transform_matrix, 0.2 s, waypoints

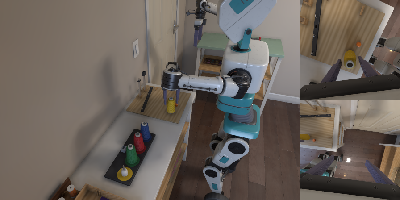R 367 -358 348, 0 0 -100, 0 -100 0, 128. L 418 84 91, 0 0 -100, -86 -51 0, 69. Base. Camera 88 1150 947, 33 -73 -60, -92 -39 -3
right matrix: 1.000 -0.001 0.000 0.367 -0.001 -1.000 0.000 -0.358 0.000 0.000 -1.000 0.348; gripper: 0.128
left matrix: 0.514 -0.858 0.002 0.418 -0.858 -0.514 -0.001 0.084 0.002 -0.002 -1.000 0.091; gripper: 0.069
base: 0.000 0.000 0.000

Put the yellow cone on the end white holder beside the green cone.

right matrix: 1.000 0.000 0.000 0.367 0.000 -1.000 0.000 -0.358 0.000 0.000 -1.000 0.347
left matrix: 0.514 -0.858 0.002 0.418 -0.858 -0.514 -0.001 0.084 0.002 -0.001 -1.000 0.091; gripper: 0.042
